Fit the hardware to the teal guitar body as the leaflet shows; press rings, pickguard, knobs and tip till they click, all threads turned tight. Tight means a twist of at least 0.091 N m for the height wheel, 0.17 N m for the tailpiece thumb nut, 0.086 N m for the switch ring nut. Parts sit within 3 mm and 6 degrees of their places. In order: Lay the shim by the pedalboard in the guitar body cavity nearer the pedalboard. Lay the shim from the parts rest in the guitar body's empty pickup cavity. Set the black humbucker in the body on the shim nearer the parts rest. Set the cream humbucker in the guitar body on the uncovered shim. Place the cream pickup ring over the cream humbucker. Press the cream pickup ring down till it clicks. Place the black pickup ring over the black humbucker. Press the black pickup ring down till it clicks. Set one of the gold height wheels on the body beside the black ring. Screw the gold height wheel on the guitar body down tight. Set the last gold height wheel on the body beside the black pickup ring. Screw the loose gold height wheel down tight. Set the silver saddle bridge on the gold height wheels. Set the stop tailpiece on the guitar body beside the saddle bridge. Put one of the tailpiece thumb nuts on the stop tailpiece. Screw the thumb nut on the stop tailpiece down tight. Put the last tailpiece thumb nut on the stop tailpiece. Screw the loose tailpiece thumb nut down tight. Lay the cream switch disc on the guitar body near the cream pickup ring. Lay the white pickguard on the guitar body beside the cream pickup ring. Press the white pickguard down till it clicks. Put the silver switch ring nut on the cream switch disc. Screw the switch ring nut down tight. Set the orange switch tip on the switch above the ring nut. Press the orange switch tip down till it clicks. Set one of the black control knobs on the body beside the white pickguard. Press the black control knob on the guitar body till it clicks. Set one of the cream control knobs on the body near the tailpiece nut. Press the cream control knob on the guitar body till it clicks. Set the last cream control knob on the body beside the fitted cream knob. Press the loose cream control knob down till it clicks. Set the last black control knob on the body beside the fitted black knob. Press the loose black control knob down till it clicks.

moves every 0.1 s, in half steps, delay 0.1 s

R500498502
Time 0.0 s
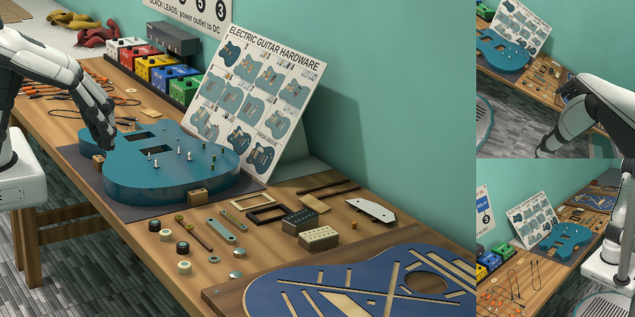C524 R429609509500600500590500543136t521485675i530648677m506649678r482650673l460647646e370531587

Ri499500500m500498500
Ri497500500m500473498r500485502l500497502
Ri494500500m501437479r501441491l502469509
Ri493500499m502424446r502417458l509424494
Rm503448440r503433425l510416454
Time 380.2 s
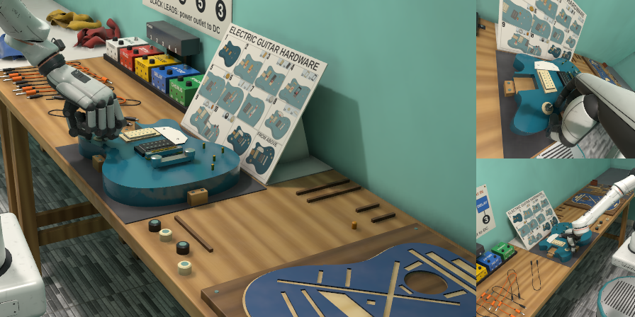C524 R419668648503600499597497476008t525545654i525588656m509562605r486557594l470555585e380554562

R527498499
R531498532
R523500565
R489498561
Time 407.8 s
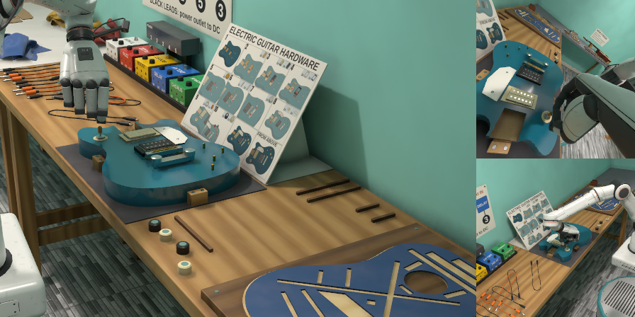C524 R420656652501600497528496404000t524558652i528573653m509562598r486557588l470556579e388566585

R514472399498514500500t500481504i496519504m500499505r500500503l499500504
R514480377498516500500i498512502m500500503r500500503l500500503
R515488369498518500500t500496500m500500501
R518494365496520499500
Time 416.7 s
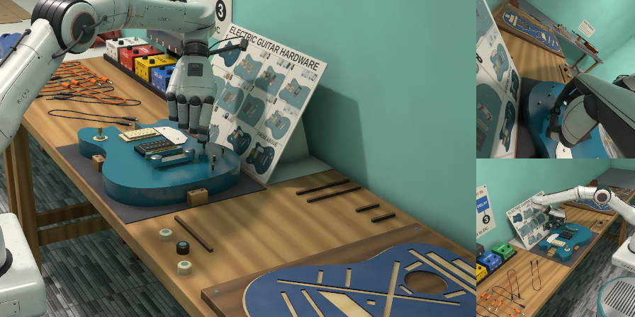C524 R481663641501600493501493400009t525545654i525586656m509564589r486561580l469560572e418585594

R494504509
hold
hold
hold
R505500497
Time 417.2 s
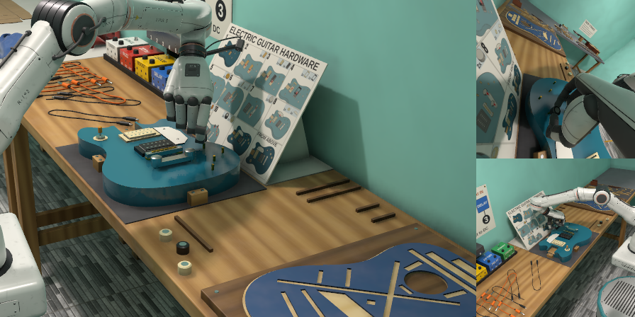C524 R480663642500600494502494400008t525545654i525586656m509564589r486561580l469560572e418585594

R509502495
R507504497498500502500
R502504498
hold
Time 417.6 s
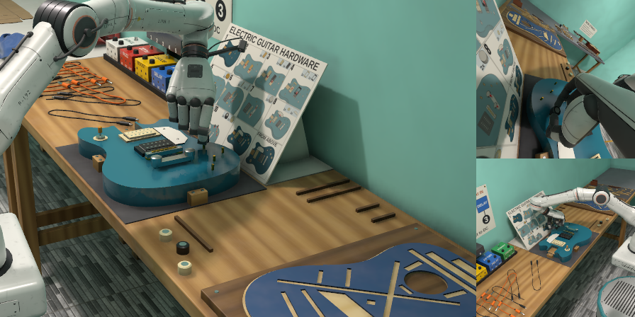C524 R482664642499600493502493400008t525545654i525586656m509564589r486561580l469560572e419588595

R498500498
R498506498
R498510498
hold
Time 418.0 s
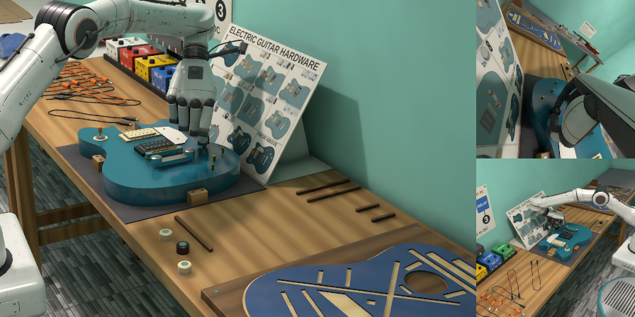C524 R482666642499600493502493400008t525545654i525586656m509564589r486561580l469560572e420588595

hold
hold
hold
hold
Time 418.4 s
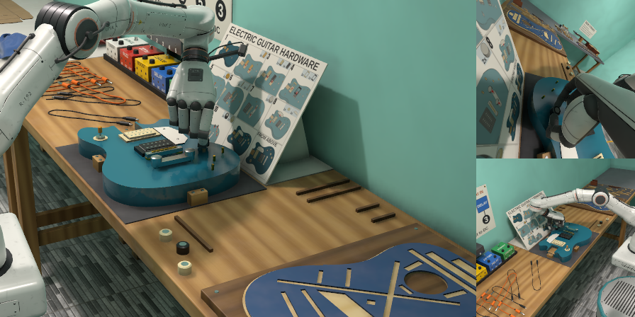C524 R482666642499600493502493400008t525545654i525586656m509564589r486561580l469560572e419588595

hold
R499496496
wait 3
R500502498t501513495i502487494m500499502r499500501l501499501
R500504498t502521491i504480489m500499503l501499502
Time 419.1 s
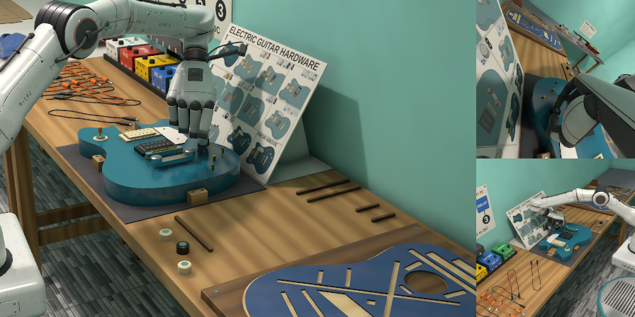C524 R482666642499600493502493400008t525545654i525585656m509564589r486560580l469559573e419588595

R498504498t503525488i505476486m500500501l501499501
R498504498t502519492i503482491r500500499
Rt501507498i501494498m500500499r500500499l500500499
Rt501499500i500501500
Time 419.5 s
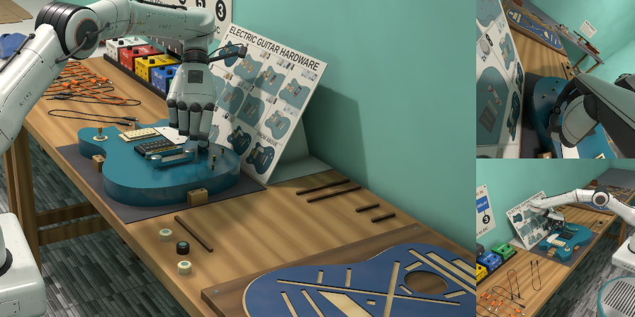C524 R482668642499600493502493400008t524545654i525585656m509564590r485560580l469559573e420588595

Rt501498500i500502500
Rt500498500i500502500
Rt500498500i500502500
Rt499496500i499506500m500499502r500499502l501499502
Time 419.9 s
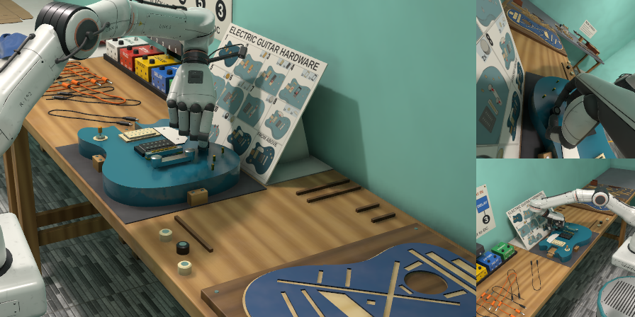C524 R482667642499600493502493400012t525542655i525588656m509563590r485560580l469559573e420588595

Rm500499508l501497504
Rt500499500m500498510r500498509l501498507
Rm500500509
R498496498m500500507r500499504l501500503
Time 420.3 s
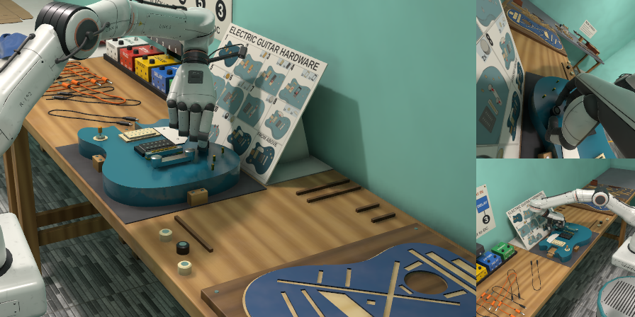C524 R482667642499600493502493400016t524540655i524593656m509561600r486558588l469556580e420588595

R498480498r500500503l501500502
R498464498t500504500i500497500m500500503r500500505l501499505
R498472498504500499500t500509500i501492500
R498490498509500497500t500501499i500498499l500500502
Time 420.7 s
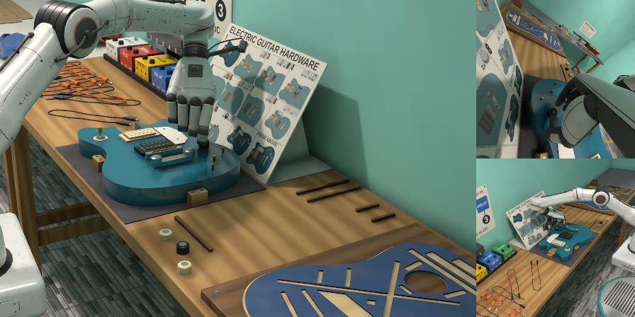C524 R482663642500600494502494400010t524544655i525590657m509562605r486558593l470555584e419586594

Rt501508496i502491496m500500497r500500498l500501498
Rt500500501i500496500m500500501r500499500l501500500
Rt500501501l501500501
Rt500500502i500498502r500500501
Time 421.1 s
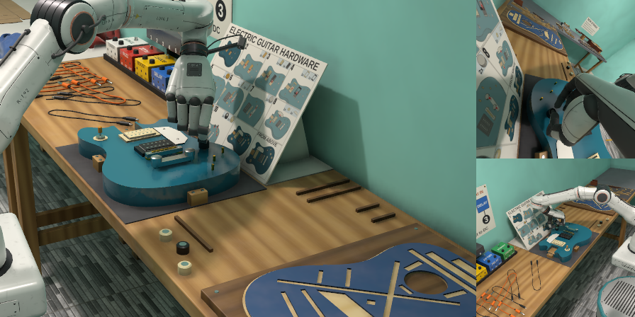C524 R482663642501600497502497400004t525547654i525585656m509561605r486557594l470555584e418584593

Rt500503500i501496500
Rt500504500
Rt500501499i500498499m500501500
Rt501507497i501493497m500500497r500500497l500500497
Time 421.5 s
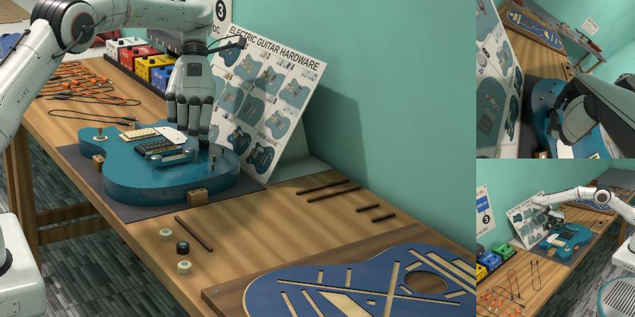C524 R482663642501600497502497400000t525550654i526581656m509562606r486557594l470556585e418584593

Rt500501500i500499500m499500500r500499500l501500500
Rt500502500i500498500m499500500r500500501l501500500
Rt500507498i501494498m500500497r500501497l500500498
Rt499500501i499502501m500500501r500501500l500500501
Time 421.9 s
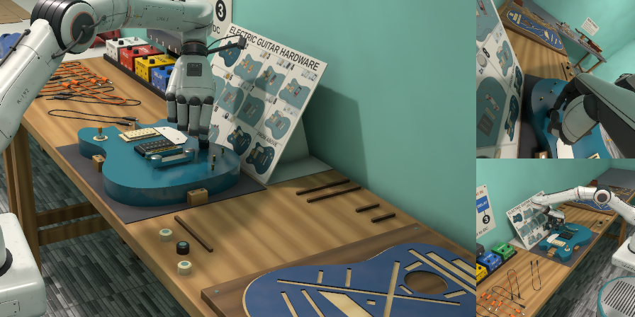C524 R482663642501600497502497400000t525555653i527577655m509561604r486557593l470556583e418584593

Rr500500501
hold
hold
R500500498
R500504498
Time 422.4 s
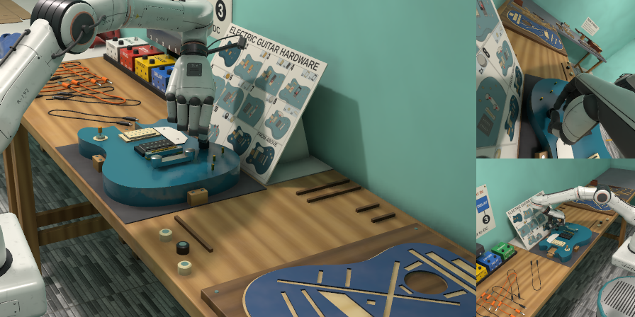C524 R482663642501600497502497400000t524553654i526580656m509562606r486557594l470555585e418584593

R498510498i501500500
R499512496m499500500
R498514498i500501501
R498518498
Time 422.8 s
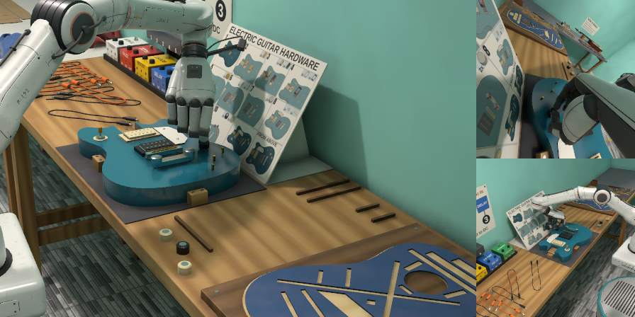C524 R482664642501600497502497400000t524553654i527580655m508562606r486557594l470555585e418584593

R498522498i499501502
R498528498t501500501i500500501m500500499l500500499
R498532498t501504499i500496499m501500496r500500497l500501497
R498534498t502508498i501492498m501499495r500500496l501500496
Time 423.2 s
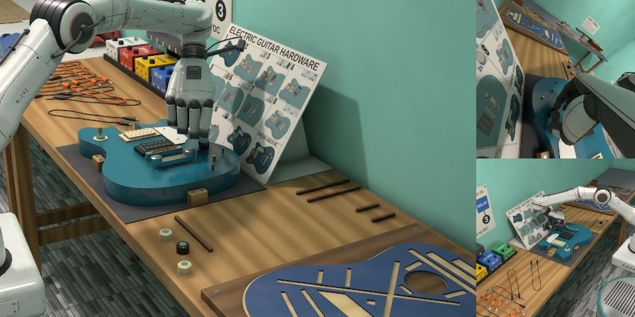C524 R482665643502600497502497400000t524554652i527580654m508562605r486557593l470556584e418584593

R499536496t503513496i502488496m501500495r500500496l501501496
R499536494t503515495i502489496m500500495r500500496l501501496
R499536492t503513497i501492498m500500495r500500496l501501497
R499536492t502510498i500495499m500500496r500501496l501501497
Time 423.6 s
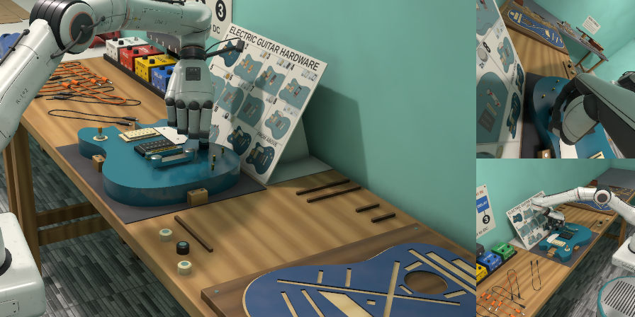C524 R482666643502600498502497400000t524557649i529573650m509562598r486557588l470557579e418585594

Rt502509499i500497500m500500496r500501496l500501497
Rt502508500i500498501m500500496r500501496l500501497
Rt502507500m500500496r499501496l500501497
R500534490m500501497l500501497
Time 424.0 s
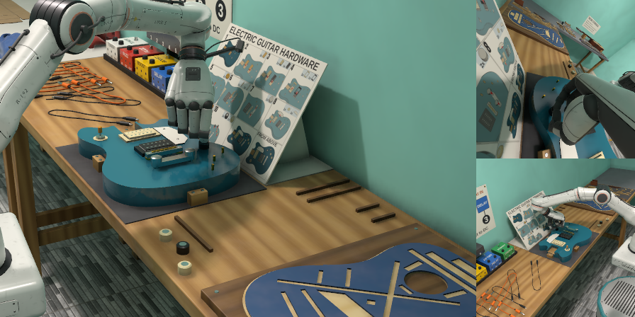C524 R482666643503600497502497400000t524557649i528573650m509561593r486558583l470558575e418585594

R500522490i499499502m500502498r499502498
R500508490
R499492492t502507500m500501499r500502499
R500476490t502506500m500501499
